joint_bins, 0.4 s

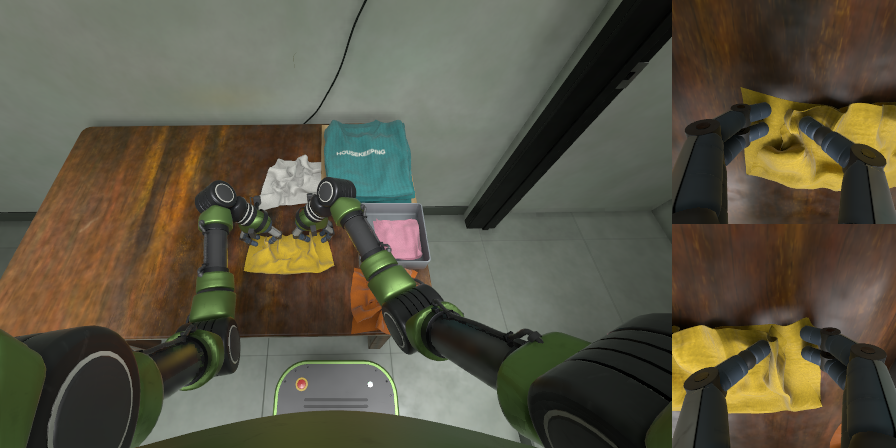R joints -26 20 71 38 -81 101, 533 66 17, 2 -1 -100, 19 -98 1, 30, tips 0 -22 142, 12 25 145, -12 25 145. L joints 9 10 85 40 -101 83, 524 223 17, 2 0 -100, -6 -100 -1, 29, tips 0 24 142, 12 -21 144, -12 -23 144. Torso joints 620. Base. Head 0 60. Camera 101 1 859, 50 0 -87, 0 -100 0

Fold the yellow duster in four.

130 127 129 128 127 126 53 128 126 130 128 128 129 128 128 129 131 128 128 128 126 126 101 128 138 131 128 116 130 128 117 130 128 128 128 128 128 128
